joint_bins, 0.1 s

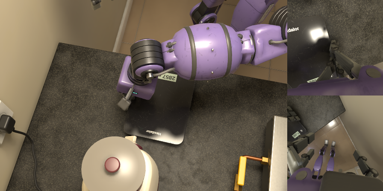R joints 75 37 -56 85 75 -98 58, 561 -45 203, 0 0 -100, 0 -100 0, 128. L joints 46 38 -33 72 55 -80 -111, 616 214 24, 15 -14 -98, 68 -71 21, 0. Torso joints 552. Camera 780 558 934, -20 -33 -92, -84 54 -1

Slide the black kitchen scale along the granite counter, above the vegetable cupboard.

128 128 128 128 128 128 128 255 126 131 128 131 129 124 129 0 128
